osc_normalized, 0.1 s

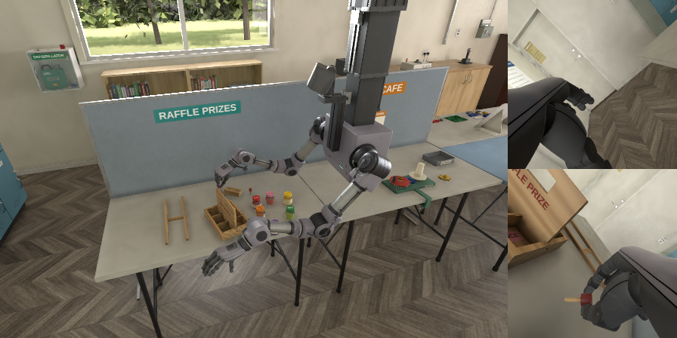R 616 -345 844, 32 -5 -95, 85 46 26, 4, tips 14 33 124, 22 60 125, 5 45 63, -12 42 56, -28 40 51. L 715 292 869, 41 16 -90, -90 -7 -43, 96, tips 15 12 123, 26 -105 124, 5 -106 125, -16 -106 122, -40 -102 103. Base. Camera 752 1094 1789, -20 -84 -50, -97 25 -2

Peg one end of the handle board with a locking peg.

[0.036, 0.052, -0.013, 0.149, 0.099, -0.069, 1.00, 0.000, 0.000, 0.000, 0.000, 0.000, 0.000, 0.000, 0.000, 0.000, 0.000, 0.000, 0.000, 0.000, 0.000, 0.000, 0.000, 0.000, 0.000, 0.000, 0.000, 0.000, -1.00, 0.000, 0.000, 0.000, 0.000, 0.000, 0.000, 0.000, 0.000, 0.000, 0.000, 0.000, 0.000, 0.000, 0.000, 0.000, 0.000, 0.000, 0.000]
